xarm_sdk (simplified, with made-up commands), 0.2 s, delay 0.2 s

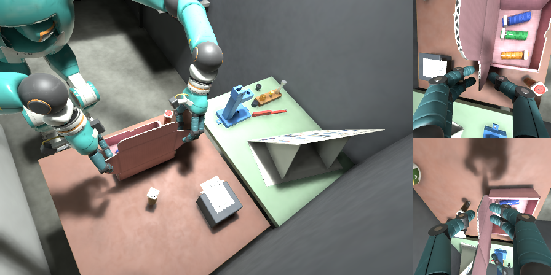R 682 -47 148, 28 20 -94, -94 24 -23, 25, tips 0 -21 145, 12 21 146, -12 21 146. L 725 177 149, 20 -30 -93, -97 9 -24, 23, tips 0 20 146, 12 -21 147, -12 -19 147. Base. Camera 966 -129 727, -27 50 -82, 65 72 23
right.set_servo_cartesian([682.3, -46.9, 148.5, -166.1, 15.1, -100.4])
right.set_gripper_position(169)
right.move_thumb(0.0, -21.2, 145.4)
right.move_index(11.5, 20.7, 146.5)
right.move_middle(-11.5, 21.3, 146.4)
left.set_servo_cartesian([724.6, 176.9, 148.6, -165.7, -15.6, -99.4])
left.set_gripper_position(154)
left.move_thumb(0.0, 20.1, 145.7)
left.move_index(11.5, -20.9, 146.6)
left.move_middle(-11.5, -18.8, 147.1)
base.move(0.0, 0.0, 0.0)

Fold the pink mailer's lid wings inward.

right.set_servo_cartesian([682.0, -46.7, 149.3, -166.3, 15.4, -100.5])
right.set_gripper_position(78)
right.move_thumb(0.0, -13.4, 145.3)
right.move_index(11.5, 13.0, 146.5)
right.move_middle(-11.5, 15.2, 146.4)
left.set_servo_cartesian([724.2, 177.1, 149.5, -165.7, -15.6, -99.4])
left.set_gripper_position(53)
left.move_thumb(0.0, 12.2, 145.7)
left.move_index(11.5, -13.2, 146.6)
left.move_middle(-11.5, -9.6, 147.1)
